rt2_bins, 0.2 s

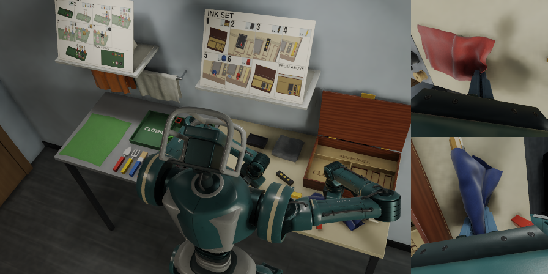R 339 -365 19, -17 -17 -97, -98 4 17, 19. L 323 22 36, -2 39 -92, -31 -88 -37, 2. Base. Camera -568 -419 1512, 56 36 -75, 39 -91 -15

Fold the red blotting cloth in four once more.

0 128 128 128 128 128 128 221 128 127 126 129 128 128 243 128 128 128
